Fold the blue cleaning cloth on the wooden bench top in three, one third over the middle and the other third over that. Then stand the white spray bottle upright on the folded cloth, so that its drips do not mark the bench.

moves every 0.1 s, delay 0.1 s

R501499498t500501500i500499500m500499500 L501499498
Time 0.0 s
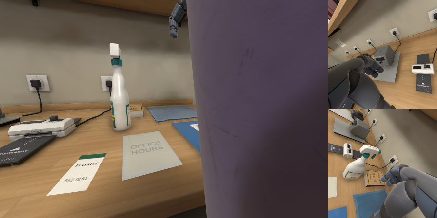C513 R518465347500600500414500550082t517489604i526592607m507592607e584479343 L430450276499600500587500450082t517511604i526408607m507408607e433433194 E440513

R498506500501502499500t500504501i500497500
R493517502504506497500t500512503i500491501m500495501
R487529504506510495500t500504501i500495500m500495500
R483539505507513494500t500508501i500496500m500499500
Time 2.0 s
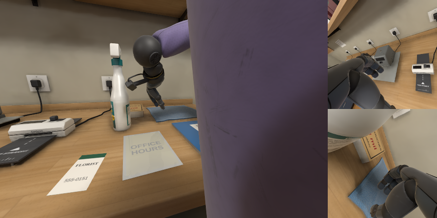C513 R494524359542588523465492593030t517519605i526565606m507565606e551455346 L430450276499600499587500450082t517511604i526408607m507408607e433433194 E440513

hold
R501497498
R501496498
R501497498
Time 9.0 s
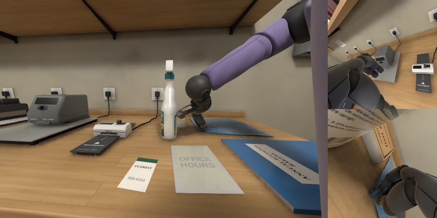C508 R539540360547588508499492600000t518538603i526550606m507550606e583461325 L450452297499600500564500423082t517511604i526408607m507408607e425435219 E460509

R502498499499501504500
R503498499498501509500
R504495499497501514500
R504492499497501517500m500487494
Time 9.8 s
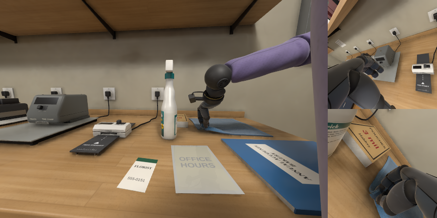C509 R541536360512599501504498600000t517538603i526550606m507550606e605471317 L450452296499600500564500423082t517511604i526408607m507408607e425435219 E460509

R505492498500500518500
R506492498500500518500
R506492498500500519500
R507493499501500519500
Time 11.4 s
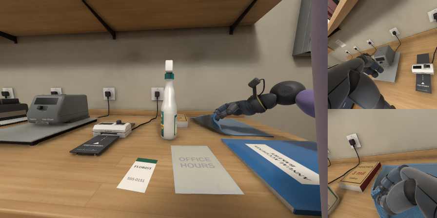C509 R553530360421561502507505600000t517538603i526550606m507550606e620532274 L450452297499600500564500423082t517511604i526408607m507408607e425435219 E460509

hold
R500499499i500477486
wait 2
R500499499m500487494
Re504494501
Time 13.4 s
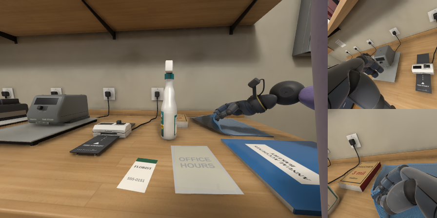C509 R553529360421561503507504600000t517538603i526550607m507550607e629517275 L450452297499600500564500423082t517511604i526408607m507408607e425435219 E460509

Re507478504
Re505480505
hold
hold
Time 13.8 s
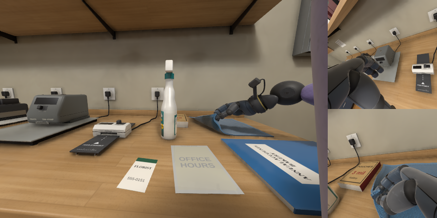C509 R553529360421561503507504600000t517538603i526550607m507550607e632508275 L450452297499600500564500423082t517511604i526408607m507408607e425435219 E460509

hold
hold
R501498499500501501500
R504498498499501504500e498509496
R507498497498502508500e497517490
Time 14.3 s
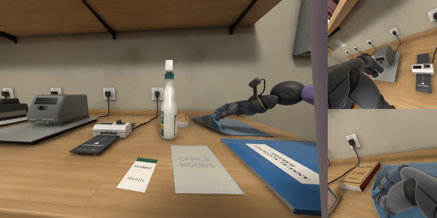C509 R553529360420560503507505600000t517538603i526550607m507550607e632507275 L450452297499600500564500423082t517511604i526408607m507408607e425435219 E460509

R511498495497503512500e497519485
R514498493495503514500e498515483
R514498493493504513500
R513497493492504512500
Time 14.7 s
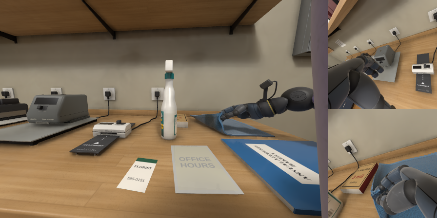C509 R558529358411545503510513599000t517538603i526550606m507550606e631515269 L450452297499600500564500423082t517511604i526408607m507408607e425435219 E460509

R510498494493503509500
R507498496496502506500
R504498497498501503500
hold
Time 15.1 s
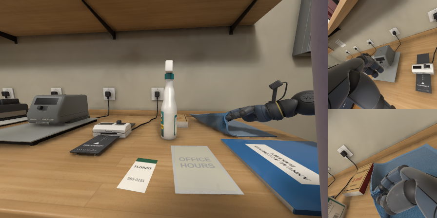C509 R562528356406534504512523597000t517538603i526549606m507549606e631518264 L450452297499600500564500423082t517511604i526408607m507408607e425435219 E460509

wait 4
R499499499
hold
hold
hold
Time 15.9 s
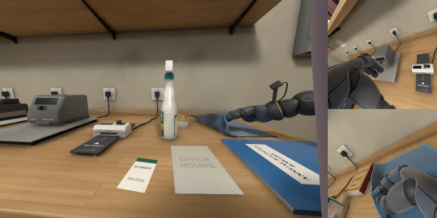C509 R562528356406534503512523597000t517538603i526549606m507549606e631518264 L450452297499600500564500423082t517511604i526408607m507408607e425435219 E460509

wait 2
R507500497497502499500
R513501495493503499500
R515502495492503499500
R513501496494503498500t505527484e501498497
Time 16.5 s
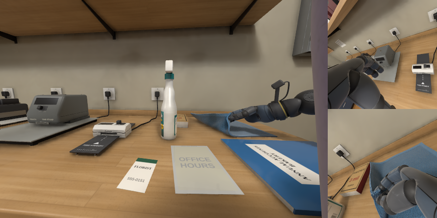C509 R565529355407535504514528595000t516538603i526549606m507549606e632517262 L450452297499600500564500423082t517511604i526408607m507408607e425435219 E460509

R507500497e500500499
R502499498499500500500e500500501
Re499502502
R500498499500500500500
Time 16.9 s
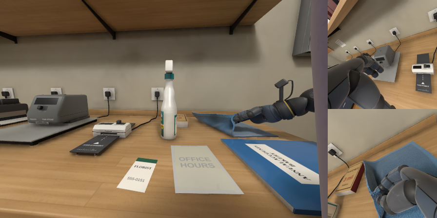C509 R568530355407537504517533593000t516538603i526549607m507549607e632516261 L450452297499600500564500423082t517511604i526408607m507408607e425435219 E460509

hold
hold
hold
R507500498500501500500
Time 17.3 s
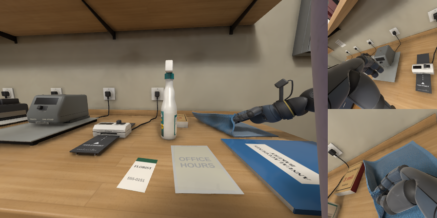C509 R568530355407537504517533593000t516538603i526549607m507549607e632517261 L450452297499600500564500423082t517511604i526408607m507408607e425435219 E460509

R514501497501502499500
R517501497501502499500
R515501498
R508500498500501500500
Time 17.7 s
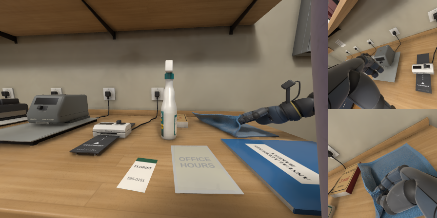C509 R574531354408538506520532593000t516538603i526549607m507549607e631517258 L450452297499600500564500423082t517511604i526408607m507408607e425435219 E460509

hold
hold
hold
hold
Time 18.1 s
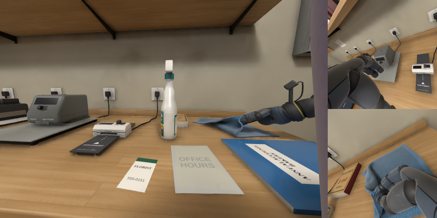C509 R575531354408538507520532592000t516538603i526549607m507549607e631518257 L450452297499600500564500423082t517511604i526408607m507408607e425435219 E460509

hold
R494495502502497499500
R487492506505493498500
R481491508506490498500
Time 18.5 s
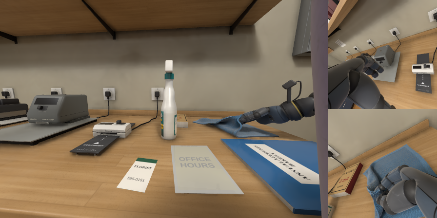C509 R573530355408539505518530594000t516538603i526549607m507549607e631518258 L450452297499600500564500423082t517511604i526408607m507408607e425435219 E460509

R479490508506489497500
R477491507507490494500
R475493506508492492500
R474496504509494490500e501486521
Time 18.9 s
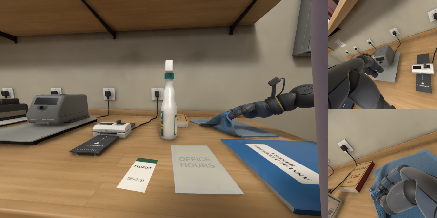C509 R564527359411545495505520598000t516538603i526549607m507549607e630517268 L450452297499600500564500423082t517511604i526408607m507408607e425435219 E460509

R476497502509495490500
R481498501507497492500
R486499500504498494500
R493499499502499497500
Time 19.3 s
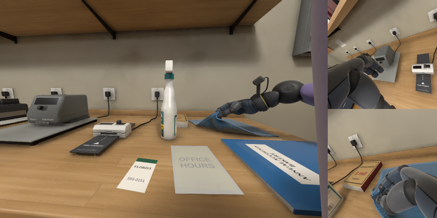C509 R555527361418557495500509600000t517538603i526549607m507549607e631512275 L450452297499600500564500423082t517511604i526408607m507408607e425435219 E460509

hold
R500498499
hold
hold
R504499500498501503500
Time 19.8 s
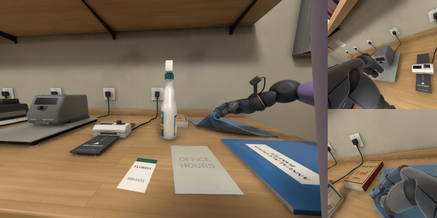C509 R554528361419558495500508600000t517538603i526549607m507549607e631511277 L450452297499600500564500423082t517511604i526408607m507408607e425435219 E460509

R507499501495502506500
R510500502492504510500
R513501503491505512500
R517501503490504512500
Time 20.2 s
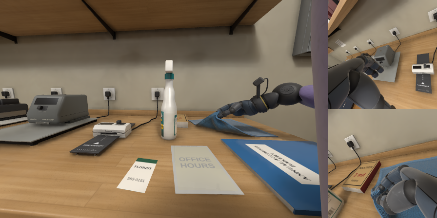C509 R557528362413548494503517598000t516538603i526549607m507549607e630513276 L450452297499600500564500423082t517511604i526408607m507408607e425435219 E460509

R519500503490504511500
R520501502492503508500
R520502501494502505500e500503496
R522503501496502502500e501500497
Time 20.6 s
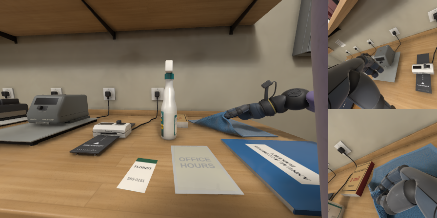C509 R565529363406534493504531595000t516538603i526549607m507549607e629517273 L450452297499600500564500423082t517511604i526408607m507408607e425435219 E460509

R523505500497502500500e501499497
R521505500498501498500
R518504500
R510502500499500499500
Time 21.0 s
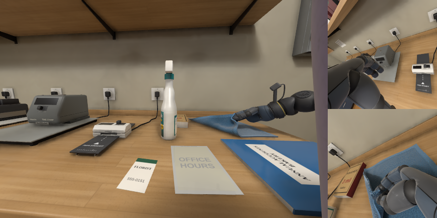C509 R574532364406535493506535594000t516538603i526549607m507549607e630517271 L450452297499600500564500423082t517511604i526408607m507408607e425435219 E460509

hold
hold
R500498498
hold
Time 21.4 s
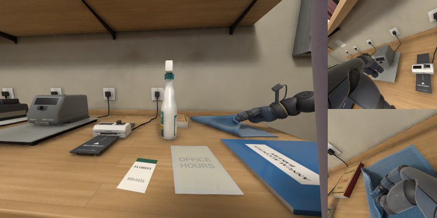C509 R576532364407535493506535593000t516538603i526549607m507549607e630518271 L450452297499600500564500423082t517511604i526408607m507408607e425435219 E460509

hold
hold
hold
hold
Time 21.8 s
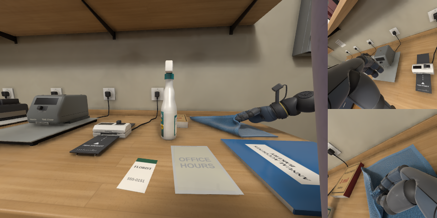C509 R576532364407535493506535593000t516538603i526549607m507549607e630518271 L450452297499600500564500423082t517511604i526408607m507408607e425435219 E460509

hold
hold
hold
hold
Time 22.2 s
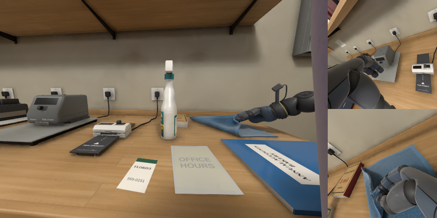C509 R576532364407535493506535593000t516538603i526549606m507549607e630518271 L450452297499600500564500423082t517511604i526408607m507408607e425435219 E460509

hold
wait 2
R501499492
R501499485501500499500
R501499481
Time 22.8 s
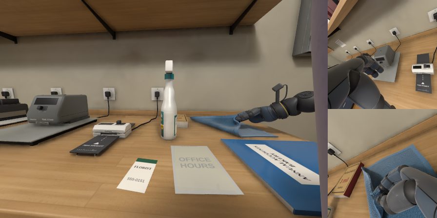C509 R576532363407535493506535593000t516538603i526549607m507549607e630518270 L450452297499600500564500423082t517511604i526408607m507408607e425435219 E460509

R501500483
R501499490
hold
hold
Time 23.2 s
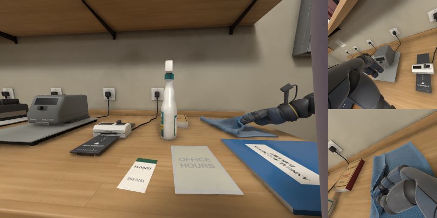C509 R577533357407536494507535594000t516538603i526549607m507549607e630519264 L450452297499600500564500423082t517511604i526408607m507408607e425435219 E460509

hold
hold
R498498495500501499500
R495498493
R494498492500500499500
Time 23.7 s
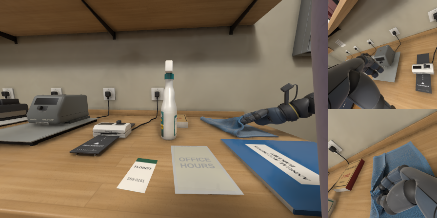C509 R576533357407536494508535594000t516538603i526549607m507549607e630519263 L450452297499600500564500423082t517511604i526408607m507408607e425435219 E460509

R495498493
R497498495
hold
hold
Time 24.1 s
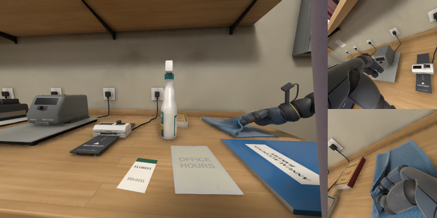C509 R574532354407537494508535593000t516538603i526549607m507549607e631518262 L450452297499600500564500423082t517511604i526408607m507408607e425435219 E460509

hold
Rt504523487i500479488m500488495
Rt502508496i500491495m500497498
Rt501488502i500506499m500508500
Rt500481503i500512500m500512500
Rt501480502i500512500m500512500
Rt500488501i500507500m500506500
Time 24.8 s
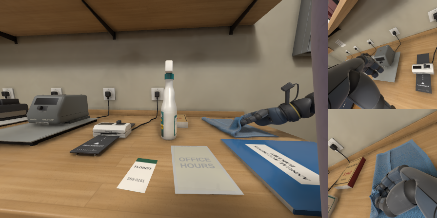C509 R574532354407537494508535593010t517530605i526555606m507555606e631518262 L450452297499600500564500423082t517511604i526408607m507408607e425435219 E460509

Rt500496500i500502500
hold
hold
hold
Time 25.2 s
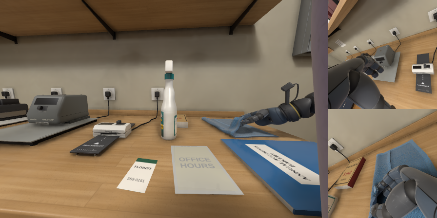C509 R574532354407537494508535593027t517518606i526562606m507562606e631518262 L450452297499600500564500423082t517511604i526408607m507408607e425435219 E460509

hold
hold
hold
hold
R503497498501500497500
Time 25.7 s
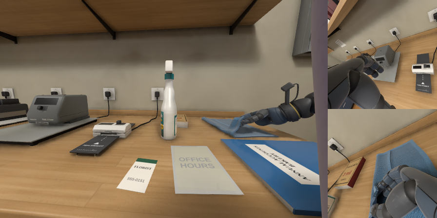C509 R574532354407537494508535593027t517519606i526562606m507562606e631518262 L450452297499600500564500423082t517511604i526408607m507408607e425435219 E460509

R508495497503499494500
R513493495505497490500
R517491493507496487500
R519490493508496485500
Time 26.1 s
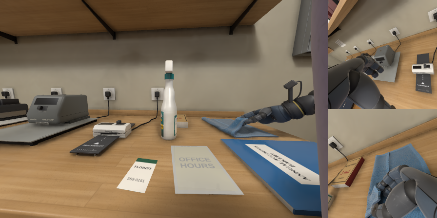C509 R578531353411545494509530595027t517519606i526562606m507562606e632517261 L450452297499600500564500423082t517511604i526408607m507408607e425435219 E460509

R520491494509496484500e501498497
R519492496509495484500t500498500i500502500m500502500e499503499
R518492498509495485500e499503500
R517493499509495485500t500496500i500504500m500504500e500500501
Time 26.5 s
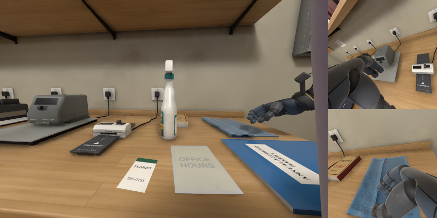C509 R586528352424565495508516598028t517518606i526562606m507562606e632515259 L450452297499600500564500423082t517511604i526408607m507408607e425435219 E460509

R517494500509495485500
R516494500510495486500t500496500i500504500m500504500
R516494500509496486500
R513495499508496488500t500497500i500502500m500502500e499502501
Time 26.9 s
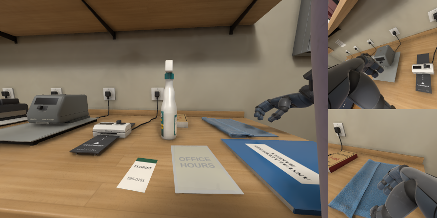C509 R594527352441581500502501600036t516515606i526566606m507566606e633515258 L450452297499600500564500423082t517511604i526408607m507408607e425435219 E460509

R509495499506497491500e498504502
R506497499503499495500i500501500m500501500
R503498499501500498500
hold
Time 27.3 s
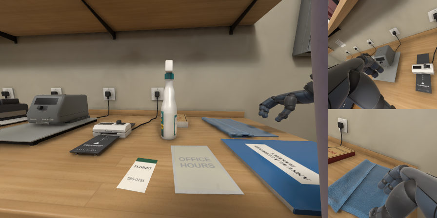C509 R599526352453588505498493600040t516512606i526568606m507568606e632516258 L450452297499600500564500423082t517511604i526408607m507408607e425435219 E460509

hold
R499506498
R499514497
R499518497501499500500
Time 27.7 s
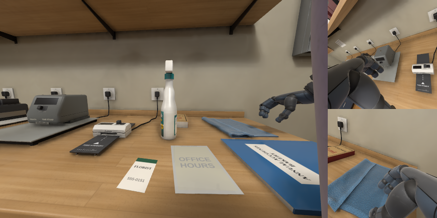C509 R599527352453588505498493600041t516512606i526568606m507568606e632516257 L450452297499600500564500423082t517511604i526408607m507408607e425435219 E460509

R499519496
R499518496
R499514497
R500507498
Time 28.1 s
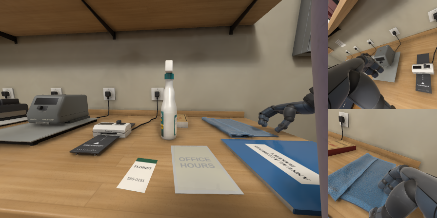C509 R599536351453588505497492600041t516512606i526568606m507568606e631520255 L450452297499600500564500423082t517511604i526408607m507408607e425435219 E460509

hold
hold
hold
R500499499
R500501499
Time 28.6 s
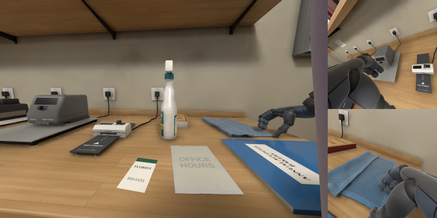C509 R599538351453588505497492600041t516512606i526568606m507568606e630521254 L450452297499600500564500423082t517511604i526408607m507408607e425435219 E460509

R499502499
R500502498
R500501498
R500501499
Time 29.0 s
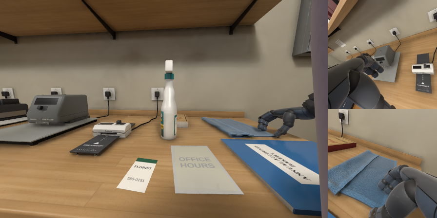C509 R599539351453588505497492600041t516512606i526568606m507568606e630521254 L450452297499600500564500423082t517511604i526408607m507408607e425435219 E460509

R500502499
R500502499
R500501499t501504500i500498500m500499500
R500502501t501512499i500493499m500496500
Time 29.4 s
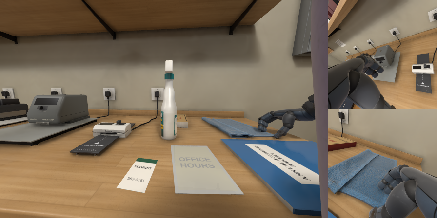C509 R599540351453588506497492600041t516512606i526568606m507568606e630521254 L450452297499600500564500423082t517511604i526408607m507408607e425435219 E460509

R499502502t501521496i500486497m500493499
R500501502t502530490i500478493m500488497
R500501501t503530487i500476490m500486496
R500501500t502518492i500481493m500491498
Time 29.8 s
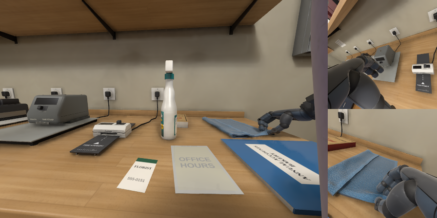C509 R599541353453588506497492600002t518537600i526555603m507555603e630522255 L450452297499600500564500423082t517511604i526408607m507408607e425435219 E460509

R499501501t501510497i500487496m500495500
R499501501t501506499i500490498m500497501
R499502502t501510497i500487496m500495500
R499502502t501508498i500489497
